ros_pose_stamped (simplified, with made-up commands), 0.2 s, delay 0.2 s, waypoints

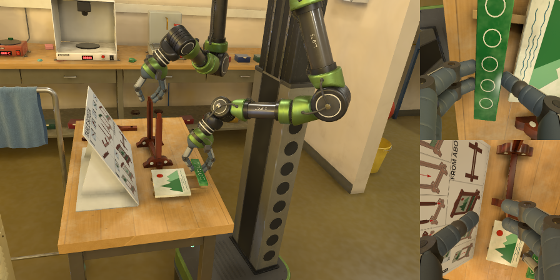R 391 -72 277, 11 -27 -96, -99 -11 -8, 26, tips 0 -22 146, 12 21 147, -12 21 146. L 256 94 61, 3 0 -100, 98 -18 3, 24, tips 0 19 144, 12 -22 146, -12 -22 146. Base. Camera 704 1096 721, -39 -81 -45, -91 40 8
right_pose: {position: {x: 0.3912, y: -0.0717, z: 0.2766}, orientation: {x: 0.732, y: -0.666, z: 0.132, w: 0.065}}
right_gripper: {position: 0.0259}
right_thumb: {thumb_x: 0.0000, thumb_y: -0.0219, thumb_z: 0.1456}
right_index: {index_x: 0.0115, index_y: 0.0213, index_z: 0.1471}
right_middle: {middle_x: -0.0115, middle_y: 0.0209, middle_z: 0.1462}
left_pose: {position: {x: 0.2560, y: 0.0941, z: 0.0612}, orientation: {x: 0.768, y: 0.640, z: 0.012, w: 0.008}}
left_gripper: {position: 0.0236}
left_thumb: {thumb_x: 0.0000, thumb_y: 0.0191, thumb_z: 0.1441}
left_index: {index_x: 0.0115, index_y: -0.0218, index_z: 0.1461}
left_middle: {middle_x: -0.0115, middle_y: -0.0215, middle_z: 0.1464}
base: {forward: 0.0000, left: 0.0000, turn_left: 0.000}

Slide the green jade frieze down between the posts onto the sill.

right_pose: {position: {x: 0.4486, y: 0.0006, z: 0.2944}, orientation: {x: 0.696, y: -0.714, z: -0.021, w: 0.078}}
right_gripper: {position: 0.0257}
right_thumb: {thumb_x: 0.0000, thumb_y: -0.0223, thumb_z: 0.1449}
right_index: {index_x: 0.0115, index_y: 0.0212, index_z: 0.1472}
right_middle: {middle_x: -0.0115, middle_y: 0.0210, middle_z: 0.1462}
left_pose: {position: {x: 0.2940, y: 0.0784, z: 0.1023}, orientation: {x: 0.749, y: 0.641, z: 0.124, w: 0.111}}
left_gripper: {position: 0.0092}
left_thumb: {thumb_x: 0.0000, thumb_y: -0.0071, thumb_z: 0.1315}
left_index: {index_x: 0.0115, index_y: 0.0011, index_z: 0.1371}
left_middle: {middle_x: -0.0115, middle_y: 0.0018, middle_z: 0.1375}
base: {forward: 0.0008, left: 0.0002, turn_left: 0.000}
